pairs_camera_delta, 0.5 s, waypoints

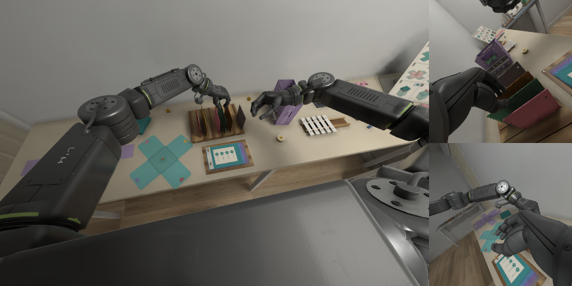R 144 -94 470, -62 79 -2, -74 -58 34, 16, tips 13 25 105, 18 54 105, 3 54 105, -10 54 102, -23 56 92. L 35 -166 651, 14 46 88, -96 26 1, 11, tips 12 -27 104, 20 -52 105, 5 -51 105, -8 -34 55, -18 -33 50. Base. Head -12 60. Camera 1420, 0 -50 -87

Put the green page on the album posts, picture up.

R: grip=-1 thumb thumb_x=+0 thumb_y=+1 thumb_z=+0 index index_x=+0 index_y=-1 index_z=-1 middle middle_x=+0 middle_y=+0 middle_z=+0 ring ring_x=+0 ring_y=+0 ring_z=+0 little little_x=+0 little_y=+0 little_z=+0 | L: position x=+2 y=+13 z=+22 grip=+1 thumb thumb_x=+0 thumb_y=+0 thumb_z=+0 index index_x=+0 index_y=+0 index_z=+0 middle middle_x=+0 middle_y=+0 middle_z=+0 ring ring_x=+0 ring_y=+0 ring_z=+0 little little_x=+1 little_y=+0 little_z=-1 | head pan=-0.1 tilt=+0.0
